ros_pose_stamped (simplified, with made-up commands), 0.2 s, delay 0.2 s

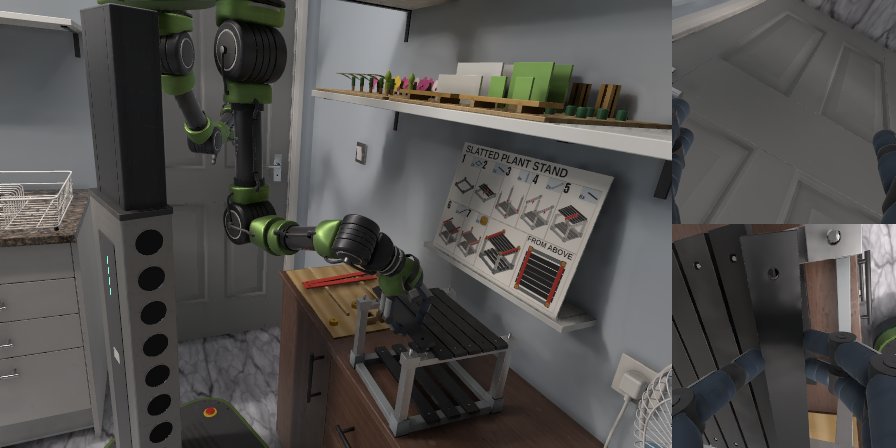R 221 -629 1011, 29 -13 -95, -85 42 -32, 25, tips 0 -21 144, 12 20 146, -12 20 147. L 531 686 1110, 33 34 -88, -94 6 -33, 126, tips 0 75 145, 12 -74 147, -12 -74 147. Base. Camera -440 -1066 1471, 66 68 -32, 73 -67 8
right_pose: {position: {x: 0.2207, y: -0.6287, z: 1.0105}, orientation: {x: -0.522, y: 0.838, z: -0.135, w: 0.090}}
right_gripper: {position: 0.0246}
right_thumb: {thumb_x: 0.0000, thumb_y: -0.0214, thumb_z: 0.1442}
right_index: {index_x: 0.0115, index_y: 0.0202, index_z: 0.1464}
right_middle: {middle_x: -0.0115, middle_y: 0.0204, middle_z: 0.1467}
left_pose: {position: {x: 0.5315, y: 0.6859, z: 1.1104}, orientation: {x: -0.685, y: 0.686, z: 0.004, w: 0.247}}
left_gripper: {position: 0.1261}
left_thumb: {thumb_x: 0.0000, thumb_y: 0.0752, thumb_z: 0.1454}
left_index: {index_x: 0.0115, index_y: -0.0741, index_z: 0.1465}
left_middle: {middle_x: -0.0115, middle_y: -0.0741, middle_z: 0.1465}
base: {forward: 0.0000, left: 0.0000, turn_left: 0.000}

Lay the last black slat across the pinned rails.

right_pose: {position: {x: 0.2126, y: -0.6411, z: 1.0119}, orientation: {x: -0.551, y: 0.820, z: -0.116, w: 0.100}}
right_gripper: {position: 0.0100}
right_thumb: {thumb_x: 0.0000, thumb_y: -0.0071, thumb_z: 0.1390}
right_index: {index_x: 0.0115, index_y: 0.0075, index_z: 0.1424}
right_middle: {middle_x: -0.0115, middle_y: 0.0071, middle_z: 0.1425}
left_pose: {position: {x: 0.5314, y: 0.6854, z: 1.1108}, orientation: {x: -0.685, y: 0.686, z: 0.004, w: 0.248}}
base: {forward: -0.0001, left: 0.0000, turn_left: 0.000}
